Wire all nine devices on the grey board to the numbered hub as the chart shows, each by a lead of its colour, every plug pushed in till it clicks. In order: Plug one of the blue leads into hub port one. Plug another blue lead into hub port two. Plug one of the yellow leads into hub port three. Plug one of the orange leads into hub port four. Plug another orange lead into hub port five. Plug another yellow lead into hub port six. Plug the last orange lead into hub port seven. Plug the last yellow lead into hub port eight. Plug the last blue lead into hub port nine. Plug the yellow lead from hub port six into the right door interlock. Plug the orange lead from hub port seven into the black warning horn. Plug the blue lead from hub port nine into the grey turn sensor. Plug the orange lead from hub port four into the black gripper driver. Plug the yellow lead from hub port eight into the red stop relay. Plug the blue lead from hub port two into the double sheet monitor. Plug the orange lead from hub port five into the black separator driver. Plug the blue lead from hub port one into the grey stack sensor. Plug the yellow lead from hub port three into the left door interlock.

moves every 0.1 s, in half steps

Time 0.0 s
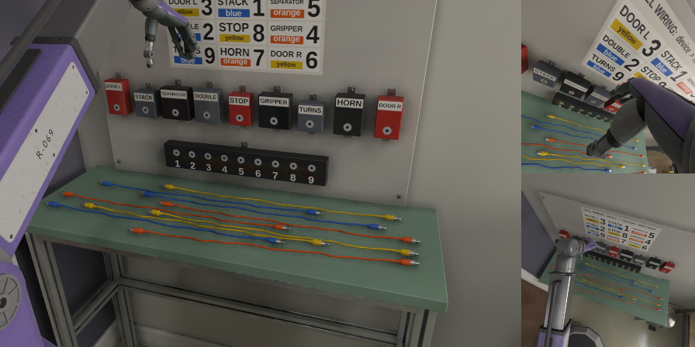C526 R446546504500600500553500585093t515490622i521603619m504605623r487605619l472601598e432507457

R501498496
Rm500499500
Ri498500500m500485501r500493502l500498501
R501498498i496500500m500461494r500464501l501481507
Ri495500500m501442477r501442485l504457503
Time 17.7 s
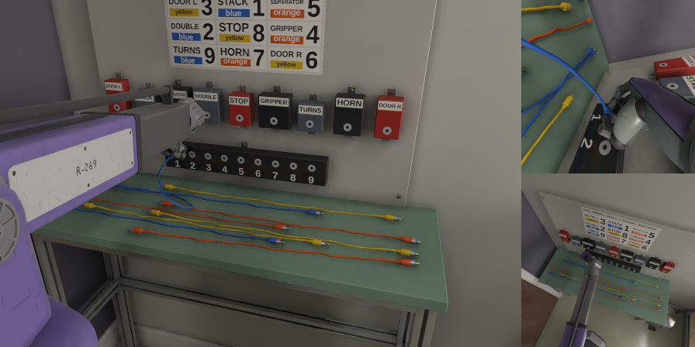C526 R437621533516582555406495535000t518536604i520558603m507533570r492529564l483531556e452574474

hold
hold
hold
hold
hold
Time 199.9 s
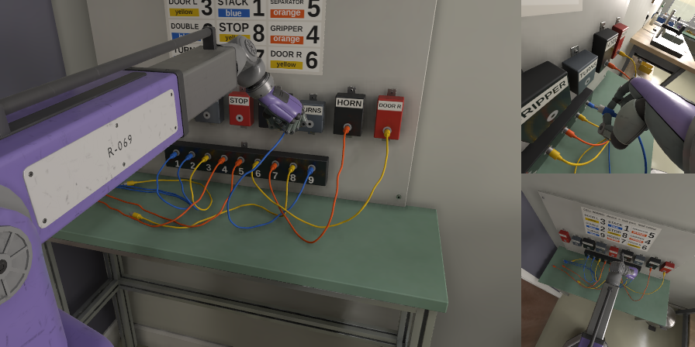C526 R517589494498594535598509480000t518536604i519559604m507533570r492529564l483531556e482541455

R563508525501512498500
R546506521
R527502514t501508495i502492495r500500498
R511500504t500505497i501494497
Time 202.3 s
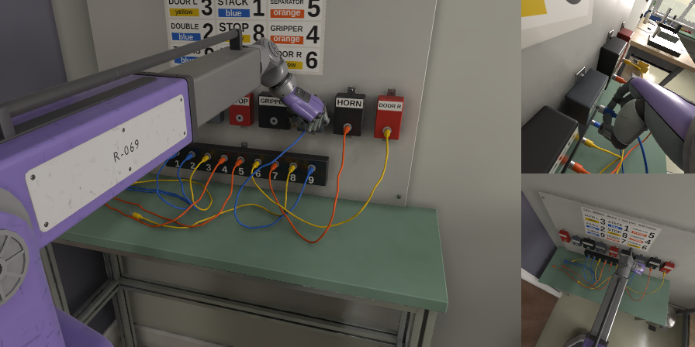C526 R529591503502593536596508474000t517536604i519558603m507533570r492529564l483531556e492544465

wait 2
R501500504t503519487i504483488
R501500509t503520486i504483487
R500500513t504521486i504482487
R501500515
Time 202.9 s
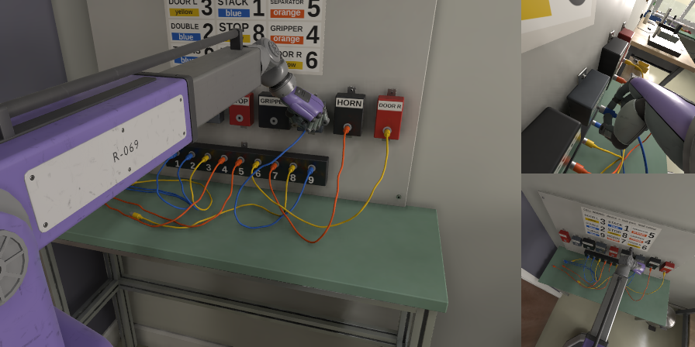C526 R529591503502593536596508474000t517536604i519558603m507533570r492529564l483531556e492544466

R502502518
R502502518
hold
hold
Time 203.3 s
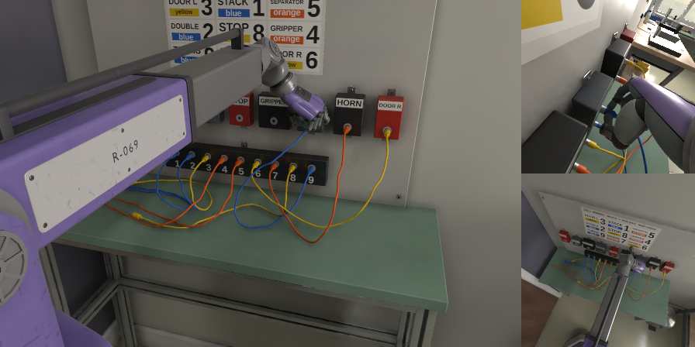C526 R530591505502593536596508474000t516537604i519557603m507533570r492529564l483531556e492544468

hold
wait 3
R500500500500500500500
hold
hold
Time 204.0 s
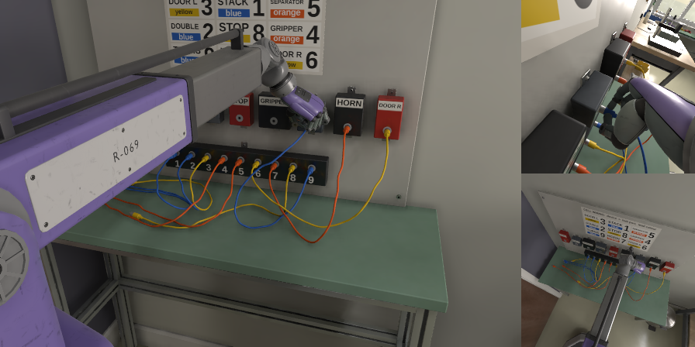C526 R530591505502593536596508474000t517537604i519557603m507533570r492529564l483531556e492544467

hold
R501498498500500500500t505521485i504483488
hold
hold
hold
R501498498
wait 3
Rt504518488i503486491
Rt502507496i501495497r500500499
Rt500499500i500501500r500500499l501500500
Rr499500500l500500499
Rt500499500r499500500l499500500
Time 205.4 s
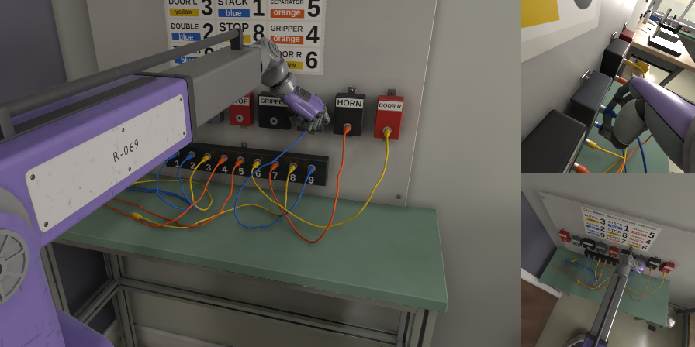C526 R530591505502593536596508474000t517535605i519559603m507533570r492529564l482531556e492544467

Rt500499500i499500500r500500499l500500501
Rt500497499i499502500r501500500
Rt500493500i499507501m500500503r500500503l500500502
Rt500493501i499508502m500501510r499501507l500499506
Rt500497500i499505502m500501507r499501505l500500509
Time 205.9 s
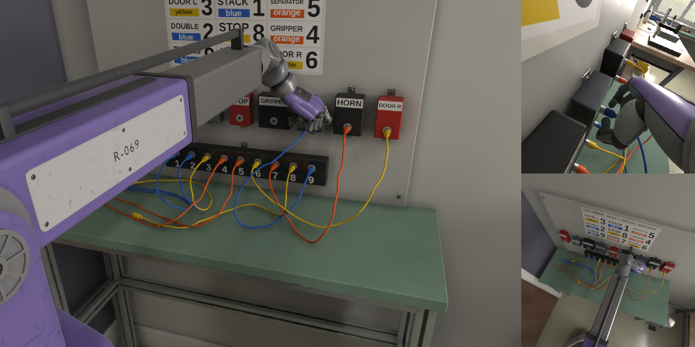C526 R530591505502593536596508473007t517528605i518566605m507533576r492529569l482531560e492544467

R499496496i500501501m499502510l500501510
R488490487t501502499m499502507r500501503
R473482475499498502500m499502507r500501503l500501506
R447476464m500501503r500501503
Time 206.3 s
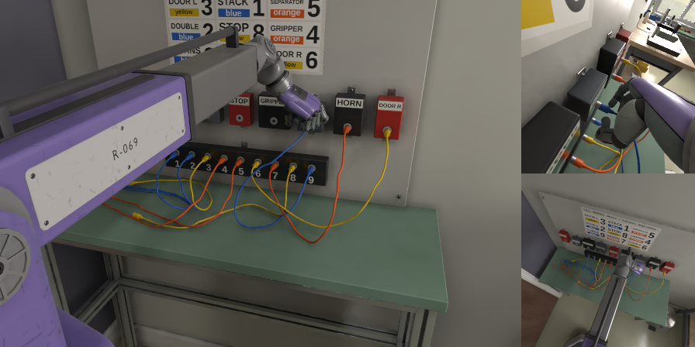C526 R526589502501593536596509474006t518529604i518567605m506535585r492531574l482531568e490542464

R423476460500496500500m500501503r500501503
R404478478500488500500r500500502l501501502
R394480505500476500500r500500502
R389484520500468500500
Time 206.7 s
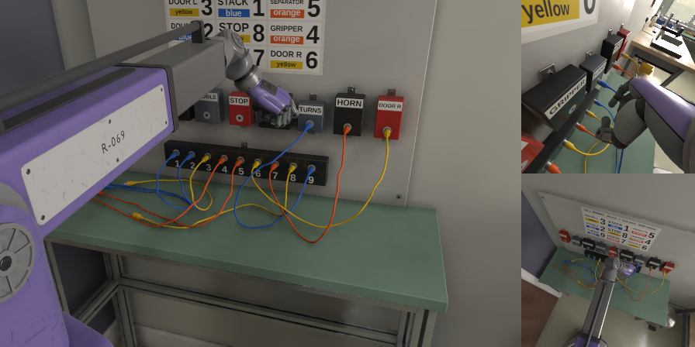C526 R505585500498593536599508485006t518530604i518566605m506536587r492531578l482532570e475539458

R386488521500466500500
R388492517502468501500
R388494511501468503500
R387496506501468503500
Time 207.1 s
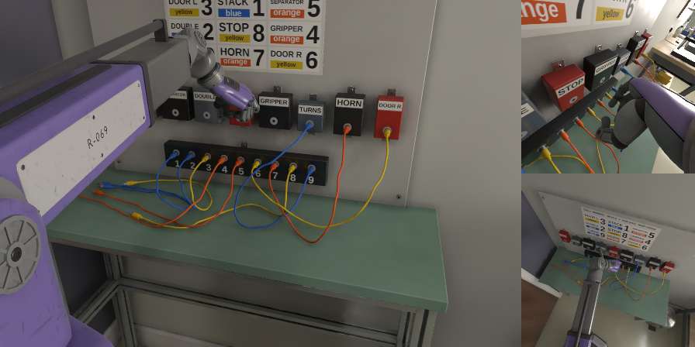C526 R482584503489593535599508508006t518530604i518566605m506536587r492531578l482532570e458538455

R386496504502468501500
R385500506502468501500
R385504506502468501500
R387510506501468503500
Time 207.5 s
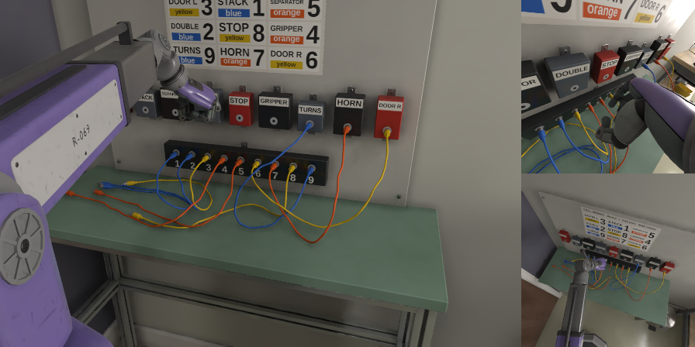C526 R458585505482593532595508530006t518530604i518566605m506536587r492531578l482532570e442538452

R387514508501468503500
R388518509502468501500
R388520509502468501500
R390526510501468503500
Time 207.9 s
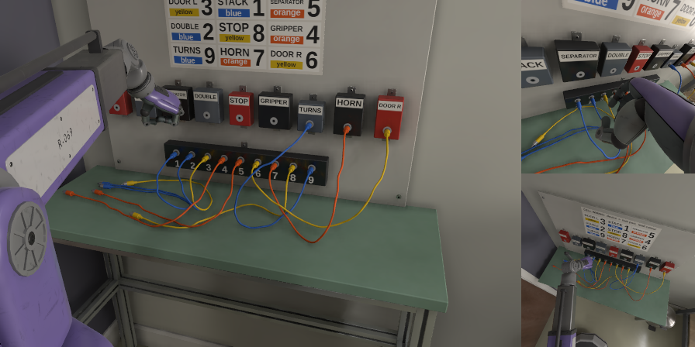C526 R434589507475593528586507551006t518530604i518566605m506536587r492531578l482532570e428542451

R392530512501468503500
R393536513500468500500
R395538514502468501500
R397544514501468503500
